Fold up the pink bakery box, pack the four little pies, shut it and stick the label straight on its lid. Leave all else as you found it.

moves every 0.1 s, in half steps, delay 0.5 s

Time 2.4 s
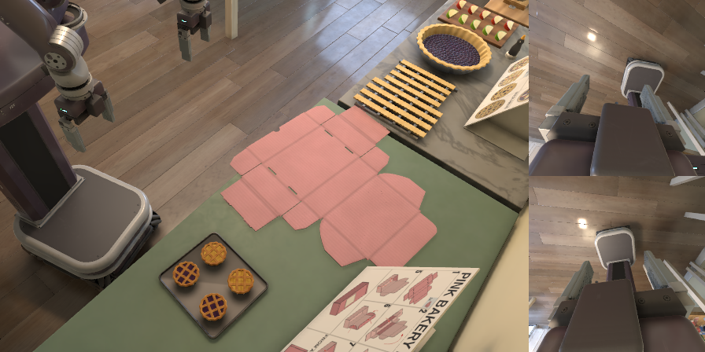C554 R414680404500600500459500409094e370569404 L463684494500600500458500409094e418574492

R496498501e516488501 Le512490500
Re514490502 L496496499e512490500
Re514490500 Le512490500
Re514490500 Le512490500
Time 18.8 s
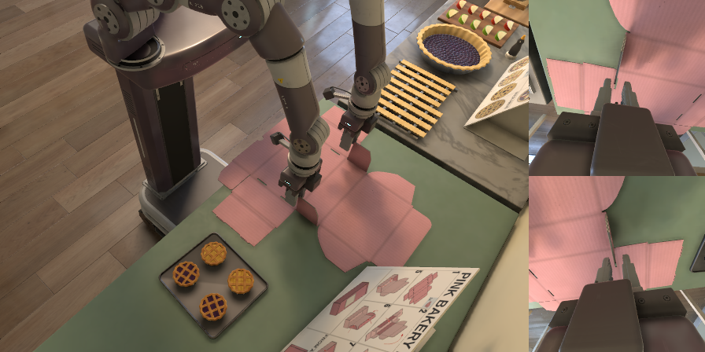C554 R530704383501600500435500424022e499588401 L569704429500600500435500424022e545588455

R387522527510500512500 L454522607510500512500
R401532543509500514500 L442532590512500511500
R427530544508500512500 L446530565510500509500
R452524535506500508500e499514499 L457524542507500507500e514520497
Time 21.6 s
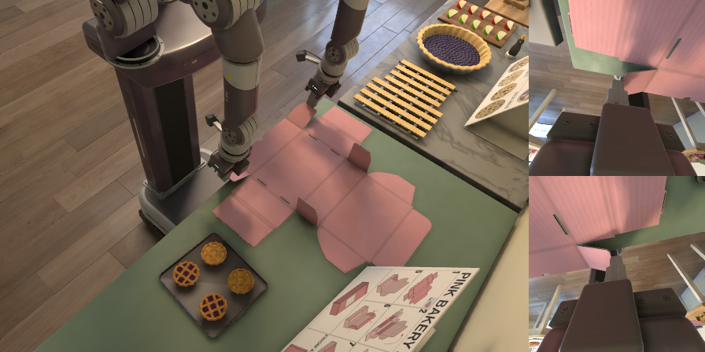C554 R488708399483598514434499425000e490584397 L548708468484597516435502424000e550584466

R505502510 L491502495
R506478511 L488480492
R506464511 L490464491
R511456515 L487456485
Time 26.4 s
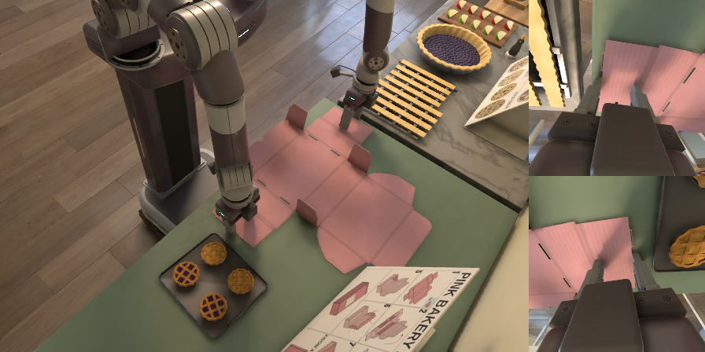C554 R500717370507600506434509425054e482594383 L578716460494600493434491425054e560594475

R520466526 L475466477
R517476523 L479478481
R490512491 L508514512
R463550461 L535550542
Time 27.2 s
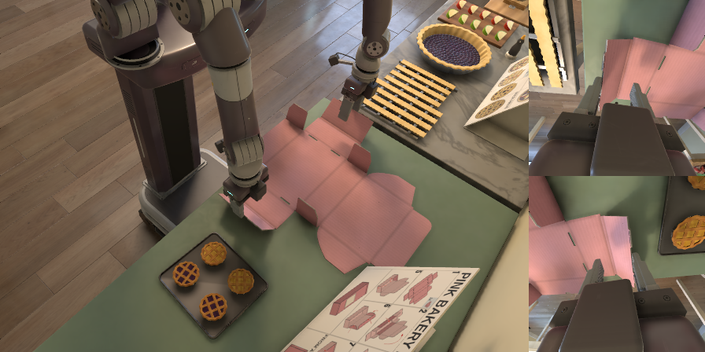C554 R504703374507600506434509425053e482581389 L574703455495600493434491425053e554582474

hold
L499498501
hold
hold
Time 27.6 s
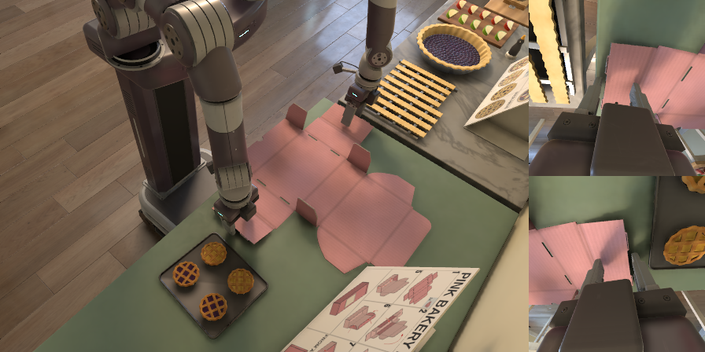C554 R499715369507599508434511425052e480592382 L579715461493599493434490425052e560592477

hold
L500498500
hold
hold
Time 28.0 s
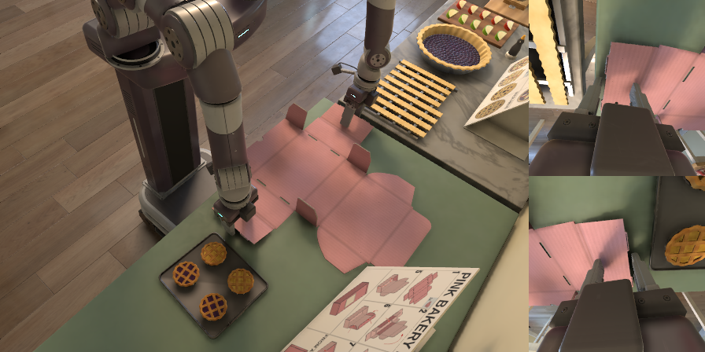C554 R499716369507599508434511425052e481593382 L579715461493599492434490425052e561593477

hold
R499500504 L494500500
R502496507 L490496496
R508476512 L485478492
R512456516 L482458487
R518450527 L476450476
R527454538 L467454465
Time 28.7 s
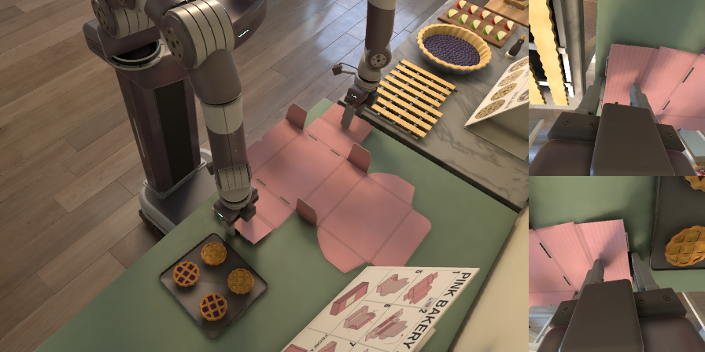C554 R499716369507599508434511425052e481593382 L579715461493600492435490425052e561593477

R541466550 L457466452
R548480554 L451480447
R537500542 L461500459
R520518526501500499492 L478518477499500501492
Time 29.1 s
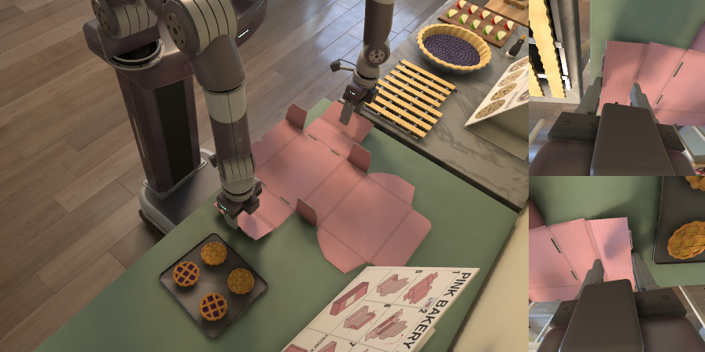C554 R501710371507599507434510425053e481589385 L576710458494600493434491425053e558589475

R502534504 L494534497
R488542489500500500484 L508542512500500500484
R482542481497500503500 L517542520503500497500
R482536481492500506485 L518538522505500494485
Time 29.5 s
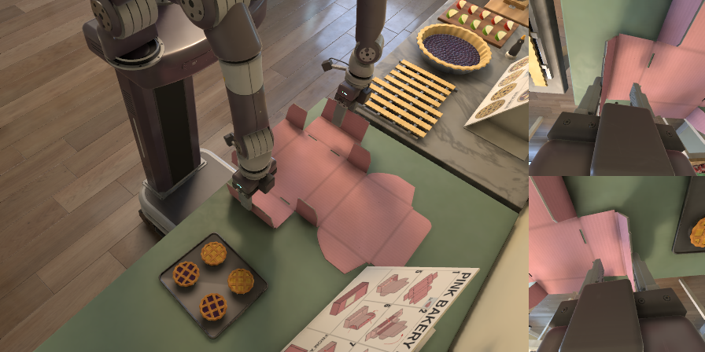C554 R510704382507600507434510425053e487582394 L567704448494600493434491425053e550582468

R484524482490500508500 L515524519508500491500
R488512489490500508489 L509512514509500490489
R496496496493500505500 L504496504
R500484503 L497484497
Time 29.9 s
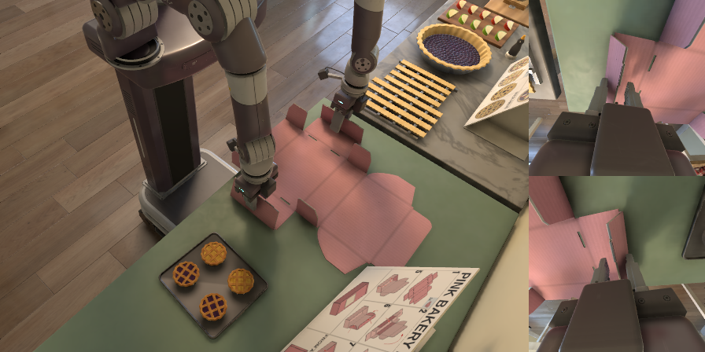C554 R509712381506600506434509425033e489589391 L568712450494600494434492425033e553589467

R503468506 L494468495
R506456511 L490456491500500500500
R515448519 L484448482
R524444527 L475444474
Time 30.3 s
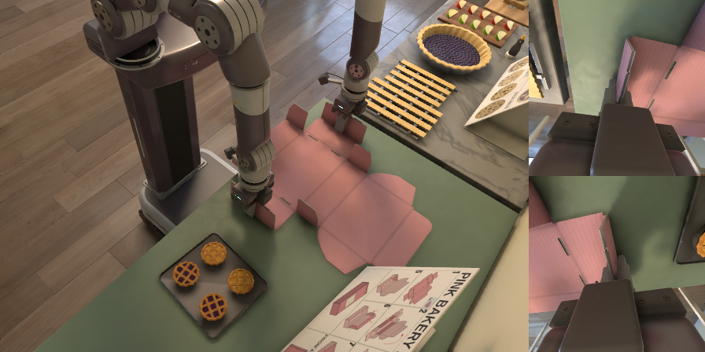C554 R507715378501600500434501425007e491591390 L571715452500600500434500425007e554591465

R531448537 L467448465
R536456541e503480524 L464458459e468466479
R536470541496498502500 L464472459501500499500
R536482541492500506500 L464484459507500493500
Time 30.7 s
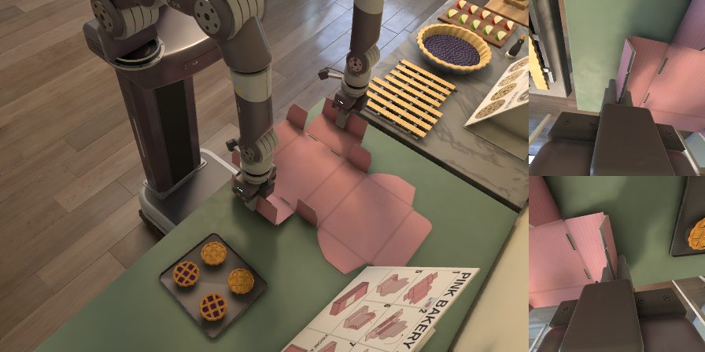C554 R508707380500600500434500425008e490584394 L569707450501600501434501425008e550584465

R537494545485500513500 L461494457514500488500
R533500541482500514500 L463502461516500485500
R506502511501498499500 L490504491499500501500
R481498480522498482513 L518500525480500519513
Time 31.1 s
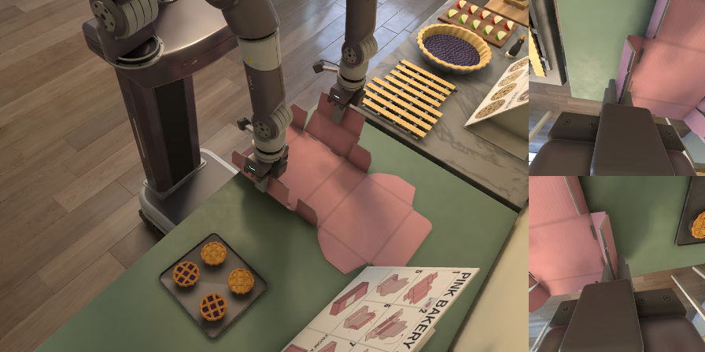C554 R515697387499600498434498425007e492576403 L563697443502600502434502425007e543576461

R470494467520500481500 L530496535480500517500
R473488470508500491540 L527488530490500505539
R472474472501500499540 L523472529
R472460474500498500540 L520460529500502500540
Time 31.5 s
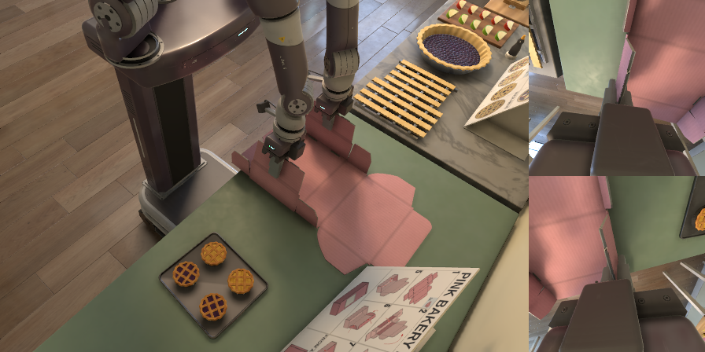C554 R520696394492599491435488425007e497577411 L557696436508599509435512425007e535576455

R474452490500490500534 L509454514500510500534
R478450510500476500500 L493454493500522500500
R476456527501454501500 L473458473501542501500
R472462540501436501500 L463466458501562501500
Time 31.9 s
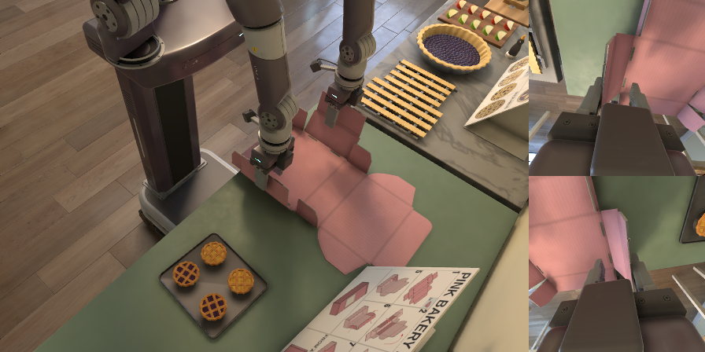C554 R514694387501600500434500425060e490573403 L563694443501600500434500425060e542573463

R471482547503422500500 L455490445500574500500
R473502551504414501500 L448514439500582500500
R474512549506412503500 L445526439500584500500
R477512549506412503500 L446526437499584501500
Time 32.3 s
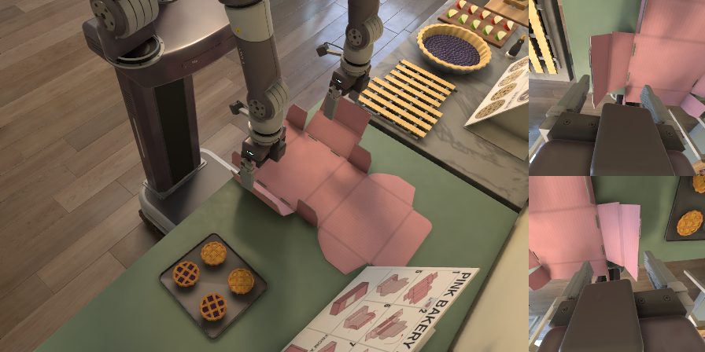C554 R509684388501600500450501414094e483564405 L562684442500600500422500438094e538566466

R474510552506412500500 L446526437499584501500
R474514552506414500500 L445528439499584501500
R478530542504426501500 L448536444499578501500
R483552533504442501494 L457550452499566501500
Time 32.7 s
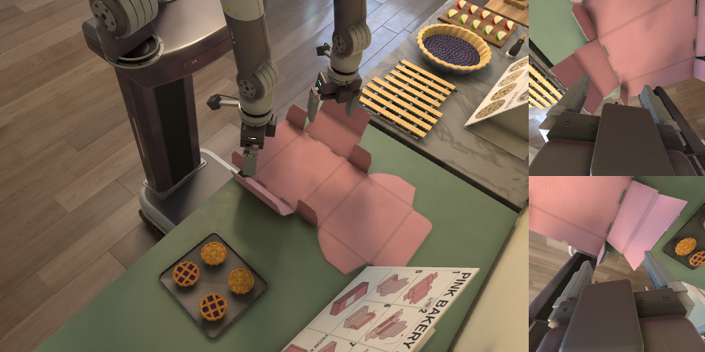C554 R504683398499600503508503400094e482561410 L552685430501600501400501491094e531568458

R491582519503466500500 L474576469497542500500
R496604507e554594482 L489594485497518500500
R499594501500498500500 L497586497
R499566501 L499564504
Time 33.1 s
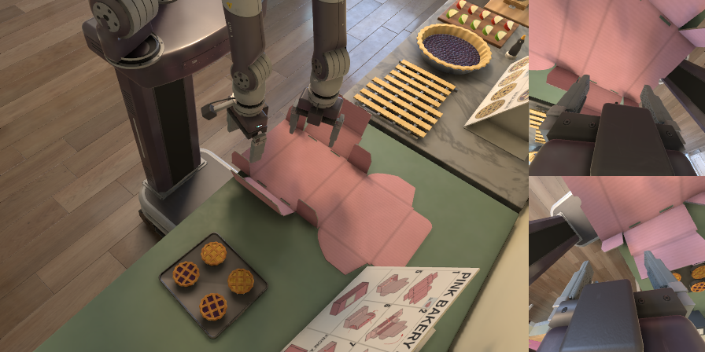C554 R499687408496600504564506423094e484563414 L540692417500600501413500550094e525575449

R499530501 L499532504499500499500
R497508503
hold
hold
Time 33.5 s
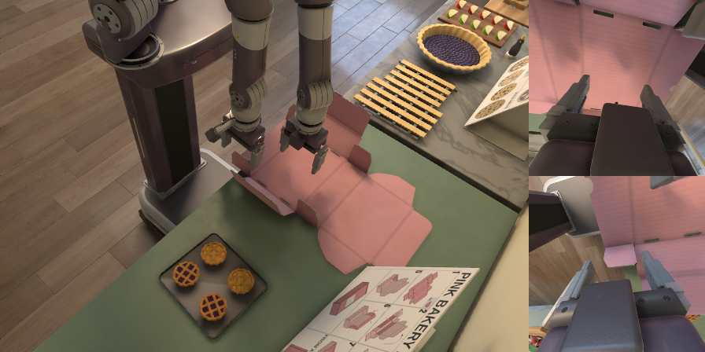C554 R498705411494600505575507434088e492576412 L537707412500600501425500566094e524586442

hold
hold
hold
R501498501
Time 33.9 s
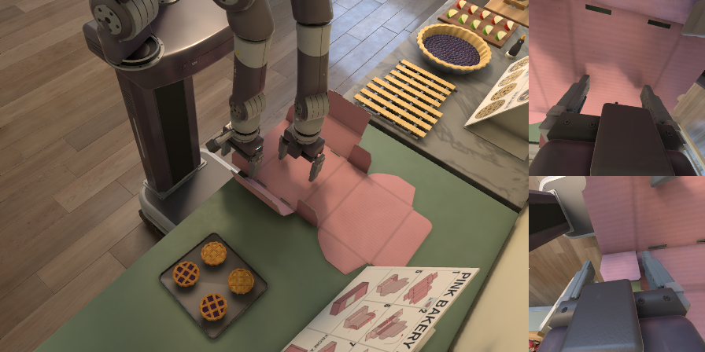C554 R498711411495600505575507434088e494585411 L537713412500600500425500566094e525594440

hold
R499500501
hold
hold
R504500498 L501508496
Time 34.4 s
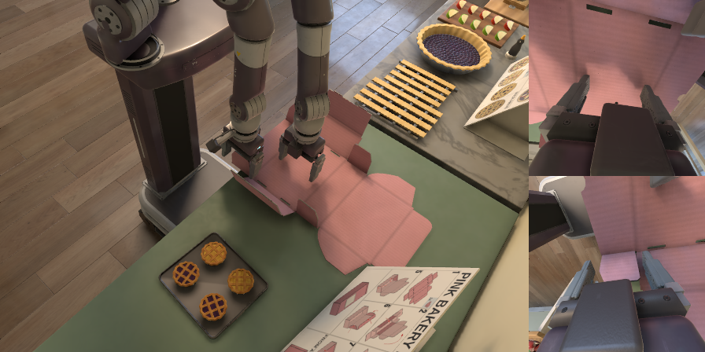C554 R498711411495600505575507434088e494585411 L537713412500600500425500566094e525594440

R508502494 L505518491
R508502494 L505520494
R508500494 L501516499
R507496495 L499514501
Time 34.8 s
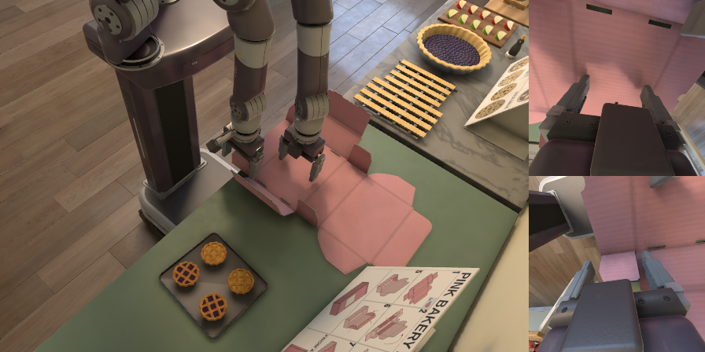C554 R498711410495600505575507434088e494585411 L537713412500600500425500566094e525594440

R507494495 L497518503
R510486492
R514478488
R518472484
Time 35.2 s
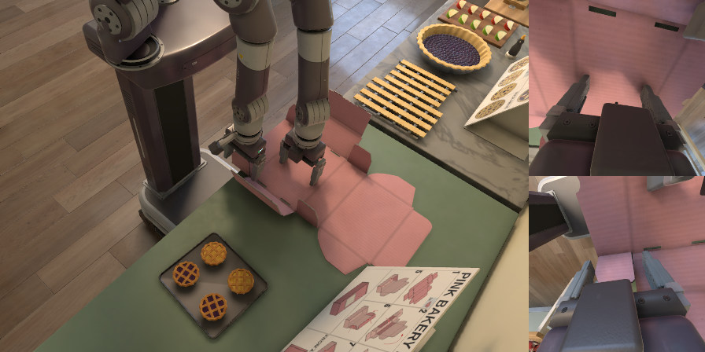C554 R500712409495600505575507434088e495585410 L538717411500600500425500566094e526597439

R523468481
R530470476
R538472470497500497500
R545474465492500490500
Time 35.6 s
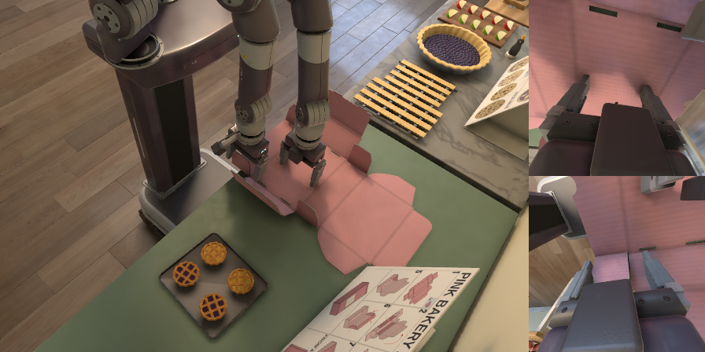C554 R501710408495600505575507434088e497584409 L538717411500600500425500566094e526598439

R551476462489500485500
R555488461491500489500
R553500459
R549512461
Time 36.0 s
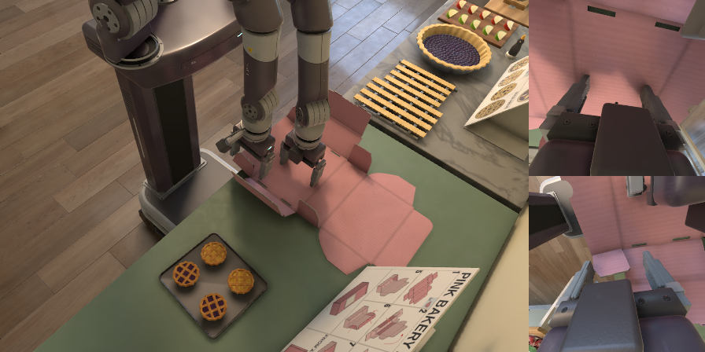C554 R504704405494600505575508434089e496579408 L538717410500600500425501566093e526598439

R541520467
R527522479
R512520490498500496494 L497510503
R503516497 L499466501
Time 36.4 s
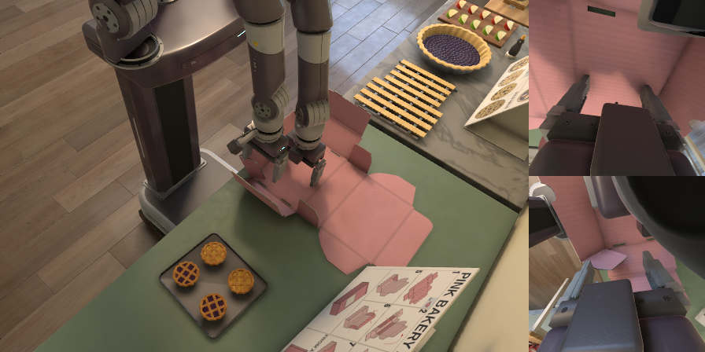C554 R514699398499600501575502434089e496577407 L538717410501600500425501566093e526598439

L497414503
R500510500496500496500 L495386509500498500500
Re503506503 L483396522e485406532
L457434545504500504500
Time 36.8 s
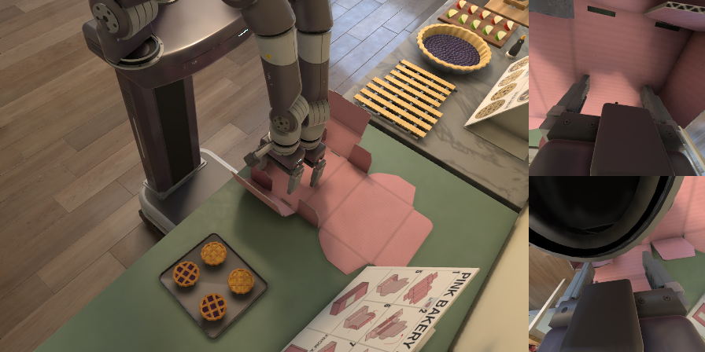C554 R522701392499600501576501435088e498581404 L538717410501600500425501566093e526598439

L438478560509500508500
L451530548507500507500
L480568522
L501584501
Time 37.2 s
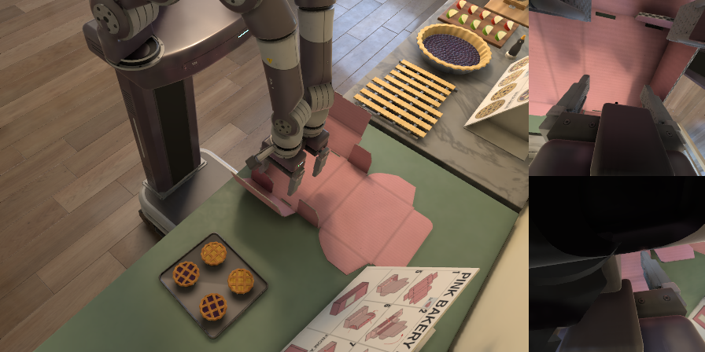C554 R522701392499600502575502434082e498581404 L537700412501600499424501565094e523580445

L512580490
L516558485
L516536488
L510520492
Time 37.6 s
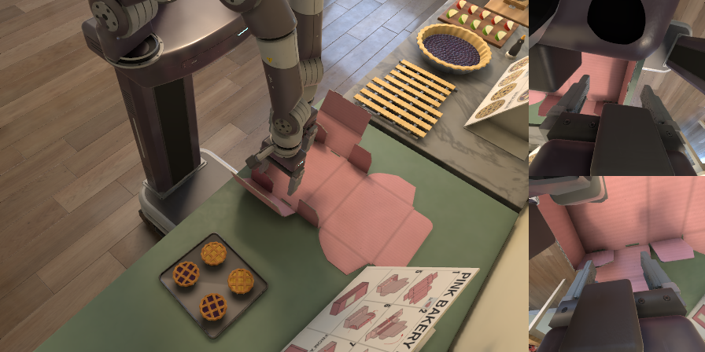C554 R522701392499600501575502434082e498581404 L528697421497600503424496565094e520577446

R500506500 L503516497
R500484500 L501516499
R503462497497500497512 L500518500
R522464482 L500518500
